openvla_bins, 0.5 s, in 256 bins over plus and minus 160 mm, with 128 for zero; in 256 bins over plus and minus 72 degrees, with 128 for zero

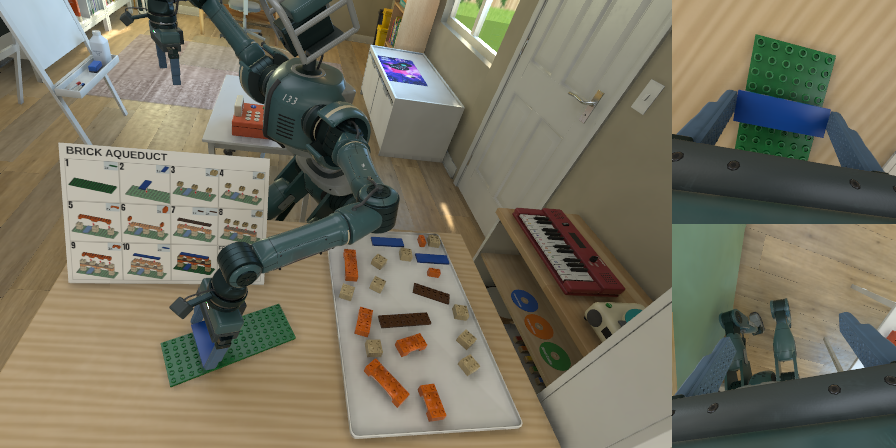R -476 -435 1045, -17 73 66, -57 -62 54, 110. L -257 226 714, -46 76 47, -48 -65 59, 95. Base. Camera 1526, 17 -73 -66

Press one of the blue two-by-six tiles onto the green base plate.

128 128 128 128 128 128 255 128 130 132 127 128 128 197 128 128 128
